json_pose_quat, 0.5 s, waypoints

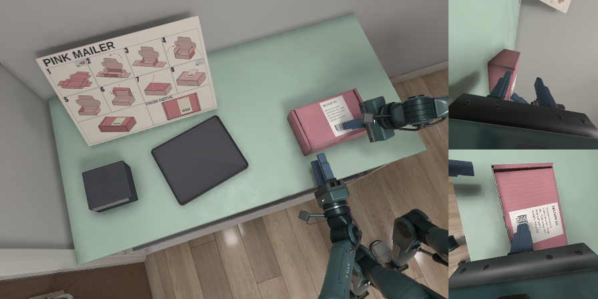R 576 94 78, 38 31 -87, 92 -18 34, 0. L 530 237 89, 95 -29 -5, 4 -4 100, 50. Base. Camera 460 585 958, 26 -15 -95, -51 -86 0
{"right": {"position": [0.576, 0.094, 0.078], "rotation": [0.011, 0.727, 0.639, 0.253], "gripper": 0.000}, "left": {"position": [0.530, 0.237, 0.089], "rotation": [0.550, 0.588, 0.422, 0.417], "gripper": 0.050}, "base": [0.000, 0.000, 0.000]}

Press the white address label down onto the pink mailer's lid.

{"right": {"position": [0.566, 0.040, 0.129], "rotation": [0.012, 0.727, 0.639, 0.251], "gripper": 0.049}, "left": {"position": [0.497, 0.260, 0.101]}}
